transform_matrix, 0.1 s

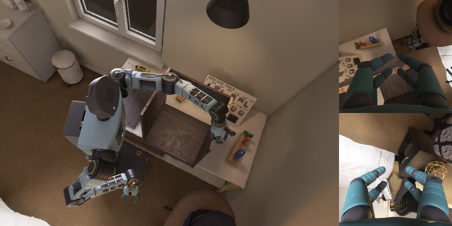R 180 -334 938, 0 -50 -87, 100 0 0, 40, tips 19 -28 131, 19 28 131, -19 28 131, -19 -28 131. L 634 -18 1358, 30 -27 -91, -67 -74 0, 11, tips 19 14 131, 19 -14 131, -19 -14 131, -19 11 129. Base. Camera 304 -388 2448, 4 41 -91, 99 8 8
right matrix: -0.001 1.000 0.001 0.180 0.869 0.001 -0.495 -0.334 -0.495 0.000 -0.869 0.938; gripper: 0.040; thumb: 0.019 -0.028 0.131; index: 0.019 0.028 0.131; middle: -0.019 0.028 0.131; ring: -0.019 -0.028 0.131
left matrix: 0.674 -0.674 0.301 0.634 -0.617 -0.738 -0.273 -0.018 0.406 -0.002 -0.914 1.358; gripper: 0.011; thumb: 0.019 0.014 0.131; index: 0.019 -0.014 0.131; middle: -0.019 -0.014 0.131; ring: -0.019 0.011 0.129
base: 0.000 0.000 0.000

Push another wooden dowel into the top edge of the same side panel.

right matrix: -0.002 1.000 0.000 0.180 0.869 0.001 -0.495 -0.334 -0.495 -0.001 -0.869 0.938
left matrix: 0.675 -0.674 0.301 0.636 -0.618 -0.739 -0.270 -0.017 0.404 -0.004 -0.915 1.345; gripper: 0.012; index: 0.019 -0.014 0.132; ring: -0.019 0.016 0.132
base: 0.000 0.000 0.001
